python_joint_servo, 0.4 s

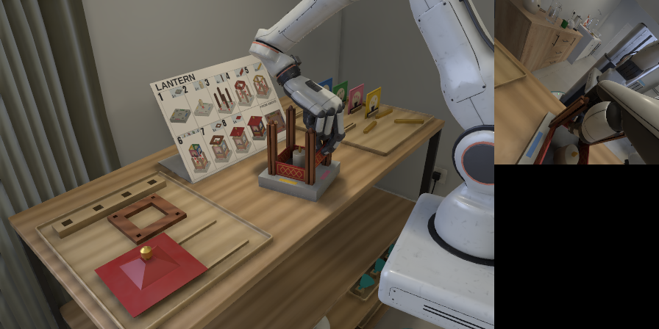R joints 16 28 96 -48 119 125, 449 -161 107, -8 5 -100, -100 0 8, 0, tips 22 56 176, 34 75 178, 8 76 178, -14 61 79, -31 60 72. Torso joints 474. Base. Camera 70 710 585, 51 -71 -49, -83 -56 -6
arm.servo_j([0.275, 0.491, 1.681, -0.845, 2.072, 2.183])
arm.gripper.move(0.000)
arm.move_thumb(0.022, 0.056, 0.176)
arm.move_index(0.034, 0.075, 0.178)
arm.move_middle(0.008, 0.076, 0.178)
arm.move_ring(-0.014, 0.061, 0.079)
arm.move_little(-0.031, 0.060, 0.072)
torso.move(0.474)
base.move(0.000, 0.000, 0.000)

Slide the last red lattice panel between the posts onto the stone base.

arm.servo_j([0.276, 0.530, 1.703, -0.788, 1.972, 2.243])
arm.move_thumb(0.025, 0.073, 0.171)
arm.move_index(0.031, 0.066, 0.175)
arm.move_middle(0.008, 0.068, 0.174)
arm.move_ring(-0.015, 0.061, 0.080)
arm.move_little(-0.031, 0.059, 0.073)
